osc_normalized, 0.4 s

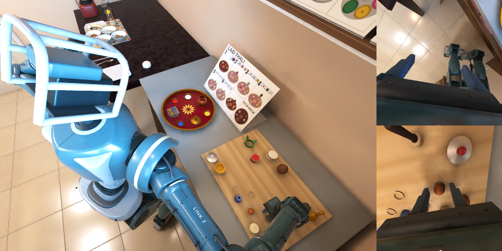R 177 -641 31, 0 0 -100, -53 -85 0, 48. L 247 329 238, 0 0 -100, 0 -100 0, 110. Base. Camera -77 -417 848, 48 31 -82, 53 -85 -1

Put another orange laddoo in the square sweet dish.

[0.000, 0.000, 0.000, 0.000, 0.000, 0.000, 0.59, 0.000, 0.000, 0.000, 0.000, 0.000, 0.000, -1.00, 0.000, 0.000, 0.000]
